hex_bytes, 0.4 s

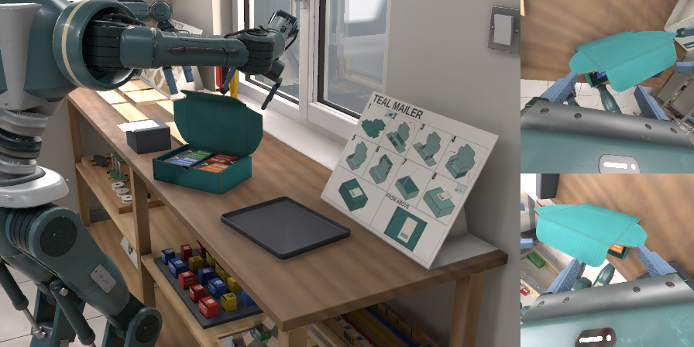R -42 431 1704, -47 88 3, 87 47 -12, 104. L -226 427 1816, 27 88 -39, 49 -48 -73, 104. Base. Camera 669, 0 36 93, 100 1 0

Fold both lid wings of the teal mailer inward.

7ED81181D7F068A5160DF7D580D83981368AACE0E2800800800
